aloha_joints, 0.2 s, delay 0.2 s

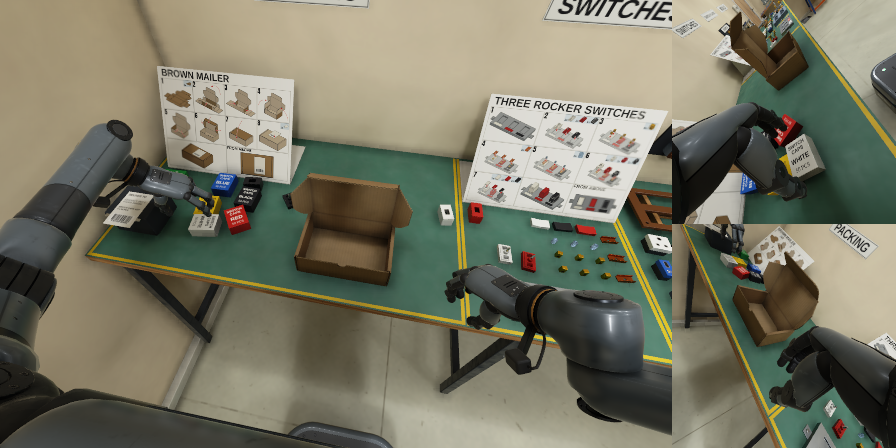R joints 37 98 -85 144 1 -27 75, 387 -177 981, 5 6 -100, 83 55 7, 33, tips 17 22 124, 26 71 124, 6 71 125, -15 72 121. L joints 26 54 -11 60 92 -80 -92, 565 475 913, 13 2 -99, -26 97 -1, 82, tips 17 3 123, 28 -96 125, 6 -96 125, -13 -40 67. Torso joints 766. Base. Head 10 52. Camera 125 13 1513, 61 11 -79, 17 -98 0
[0.451, 0.939, -0.190, 1.049, 1.608, -1.396, -1.604, 0.85, 0.017, 0.003, 0.123, 0.028, -0.096, 0.125, 0.006, -0.096, 0.125, -0.013, -0.040, 0.067, 0.648, 1.718, -1.492, 2.513, 0.010, -0.474, 1.317, 0.34, 0.017, 0.022, 0.124, 0.026, 0.071, 0.124, 0.006, 0.071, 0.125, -0.015, 0.072, 0.121, 0.766, 0.000, 0.000, 0.000, 0.175, 0.907]

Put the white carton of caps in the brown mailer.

[0.277, 0.902, -0.121, 1.199, 1.602, -1.210, -1.826, 0.86, 0.017, 0.002, 0.124, 0.028, -0.096, 0.125, 0.006, -0.097, 0.125, -0.013, -0.040, 0.067, 0.648, 1.717, -1.492, 2.513, 0.010, -0.475, 1.317, 0.34, 0.016, 0.022, 0.123, 0.025, 0.072, 0.125, 0.006, 0.071, 0.125, -0.015, 0.072, 0.121, 0.766, 0.000, 0.000, 0.000, 0.175, 0.906]
